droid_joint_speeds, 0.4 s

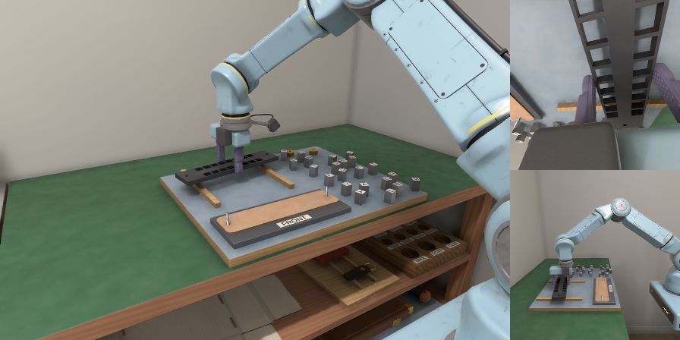R joints 15 50 35 84 -50 66 -89, 650 46 66, 0 -1 -100, 99 14 0, 60. Torso joints 524. Camera -37 391 363, 81 -46 -37, -50 -87 0

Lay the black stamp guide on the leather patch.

[0.19, -0.42, 0.07, 0.80, 0.18, -0.46, 0.45, 0.28, 0.000]
